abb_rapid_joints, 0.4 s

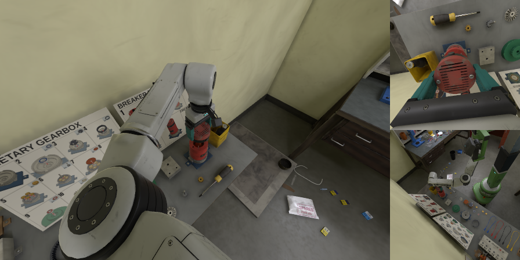R joints -57 74 85 79 -74 -92 -57, 852 134 215, 0 0 -100, -58 81 0, 83. Torso joints 586. Base. Head -6 52. Camera 517 187 650, 61 -6 -79, -10 -99 0
MoveAbsJ [-57.1,74.2,85.0,79.2,-73.7,-91.8,-56.8], vmax, fine, tool0;
g_MoveTo 83.2;
Set_torso [586.3];
Set_base [0.0,0.0,0.0];
Set_head [-6.0,52.0];

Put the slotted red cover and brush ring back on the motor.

MoveAbsJ [-57.0,72.8,86.0,78.2,-72.3,-90.3,-56.1], vmax, fine, tool0;
g_MoveTo 73.2;
